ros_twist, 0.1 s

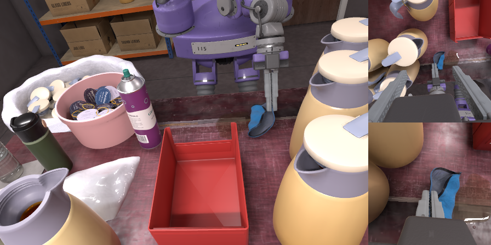R 390 117 51, 49 0 -87, 0 -100 0, 2. L 509 132 384, 0 0 -100, 0 -100 0, 80. Camera 942 8 518, -73 -17 -66, -8 98 -16

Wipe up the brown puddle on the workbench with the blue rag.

right_twist: {linear: {x: -0.003, y: 0.047, z: 0.142}, angular: {x: 0.00, y: 0.00, z: 0.00}}
right_gripper: {position: 0.000}
left_twist: {linear: {x: 0.000, y: 0.000, z: 0.000}, angular: {x: 0.00, y: 0.00, z: 0.00}}
left_gripper: {position: 0.080}
